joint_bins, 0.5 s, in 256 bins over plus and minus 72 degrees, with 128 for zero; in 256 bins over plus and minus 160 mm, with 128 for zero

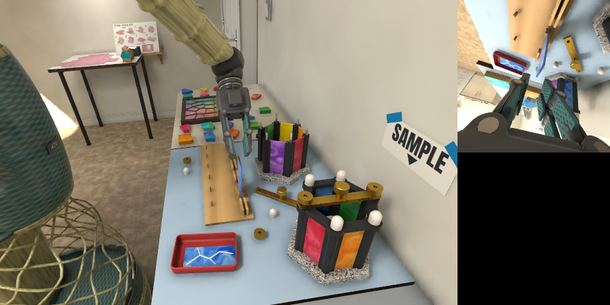R joints 138 7 33 102 -65 -86 -33, 717 -164 158, 1 -71 -70, 100 3 -2, 26. Torso joints 501. Camera 650 -689 480, 7 84 -53, 99 -11 -5

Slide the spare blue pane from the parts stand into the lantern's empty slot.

126 127 127 128 128 129 130 41 128
